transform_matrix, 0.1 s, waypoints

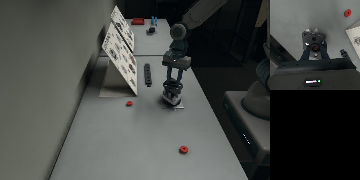R 421 -107 114, 5 9 -99, 87 -50 0, 35. Camera 572 650 563, 2 -84 -55, -100 -2 -1
matrix: 0.495 0.868 0.052 0.421 0.863 -0.497 0.093 -0.107 0.106 -0.002 -0.994 0.114; gripper: 0.035

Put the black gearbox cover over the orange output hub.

matrix: 0.503 0.862 0.053 0.421 0.857 -0.506 0.093 -0.107 0.107 -0.001 -0.994 0.108; gripper: 0.000
